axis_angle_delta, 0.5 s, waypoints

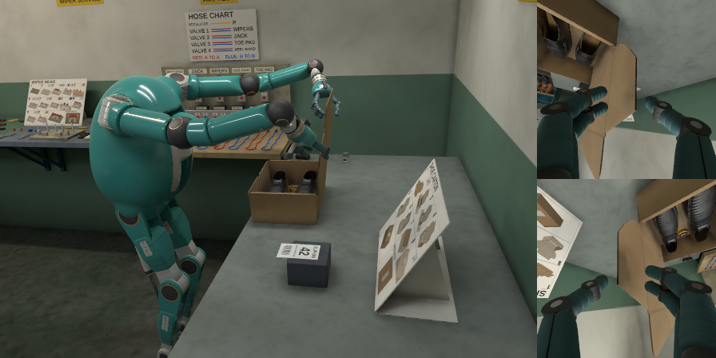R 678 -244 295, 30 65 -69, -88 47 7, 48, tips 0 -33 146, 12 32 146, -12 32 147. L 665 281 290, 31 -65 -69, 86 50 -9, 48, tips 0 33 146, 12 -33 147, -12 -32 147. Base. Camera 846 -1531 735, -23 90 -37, 97 22 -6

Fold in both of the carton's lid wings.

right position: -0.3 2.5 -2.4; rotation: -0.10 0.03 -0.99 1.2; gripper: 2.3; thumb: 0.0 1.4 0.0; index: 0.0 -1.4 0.0; middle: 0.0 -1.5 0.0
left position: 0.0 -2.3 -2.1; rotation: -0.01 -0.15 0.99 0.8; gripper: 2.3; thumb: 0.0 -1.4 0.0; index: 0.0 1.4 0.0; middle: 0.0 1.4 0.0
base: 0.0 0.0 0.0
